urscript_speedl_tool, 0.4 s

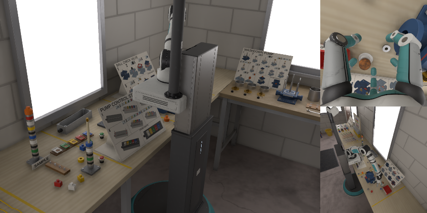R 141 876 2148, 0 100 0, -95 0 -31, 99, tips 0 -58 147, 55 -18 147, 34 47 146, -34 47 147, -55 -18 147. Base. Camera 1744, 2 43 90, 100 -4 0

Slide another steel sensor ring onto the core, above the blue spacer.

speedl(in_tool([0.004, 0.009, 0.023, 0.00, 0.00, 0.00]), a=5)
rq_move(94)
set_thumb([0.000, 0.000, 0.000])
set_index([0.000, 0.000, 0.000])
set_middle([0.000, 0.000, 0.000])
set_ring([0.000, 0.000, 0.000])
set_little([0.000, 0.000, 0.000])
set_base([0.000, 0.000, 0.000])
